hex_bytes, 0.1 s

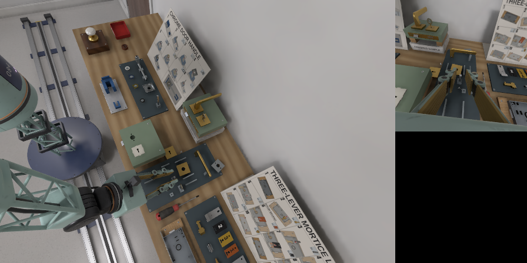R -5 791 132, 68 64 36, 46 1 -89, 30. Base. Camera 891, 13 91 40, 99 -14 0

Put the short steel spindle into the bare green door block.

800800800800800800D3E800800800
